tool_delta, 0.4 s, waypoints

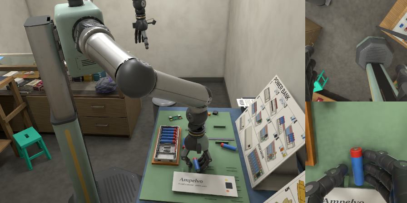R 124 709 710, 0 100 -1, 100 0 3, 25, tips 0 -22 145, 23 20 147, 0 20 147, -23 21 147. L -90 433 1477, 0 100 0, 34 0 -94, 126, tips 0 76 145, 23 -74 147, 0 -74 147, -23 -74 147. Base. Camera 735, -3 50 87, 100 7 0

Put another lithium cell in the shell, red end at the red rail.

R501500502500500500490t500506500i500495500m500495500r500495500 L500500500500500500500 B500500500
